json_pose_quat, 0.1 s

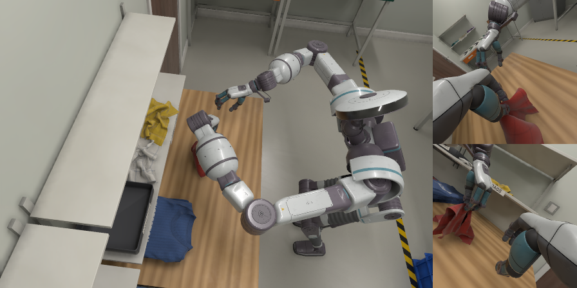R 700 -261 938, 42 11 -90, 87 24 43, 55, tips 21 20 153, 30 96 155, 5 96 155. L 760 -53 946, 4 1 -100, 26 97 2, 0, tips 22 -52 151, 29 -71 154, 6 -66 152. Base. Camera 713 890 2194, 1 -59 -81, -99 -10 7
{"right": {"position": [0.700, -0.261, 0.938], "rotation": [0.137, 0.593, 0.775, 0.173], "gripper": 0.055, "thumb": [0.021, 0.020, 0.153], "index": [0.030, 0.096, 0.155], "middle": [0.005, 0.096, 0.155]}, "left": {"position": [0.760, -0.053, 0.946], "rotation": [0.018, 0.129, 0.991, 0.007], "gripper": 0.000, "thumb": [0.022, -0.052, 0.151], "index": [0.029, -0.071, 0.154], "middle": [0.006, -0.066, 0.152]}, "base": [0.000, 0.000, 0.000]}

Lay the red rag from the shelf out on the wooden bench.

{"right": {"gripper": 0.056, "index": [0.030, 0.095, 0.155], "middle": [0.005, 0.096, 0.154]}, "left": {"position": [0.759, -0.056, 0.923], "rotation": [0.018, 0.146, 0.989, 0.006], "thumb": [0.024, -0.070, 0.144], "index": [0.029, -0.055, 0.148], "middle": [0.006, -0.064, 0.151]}}
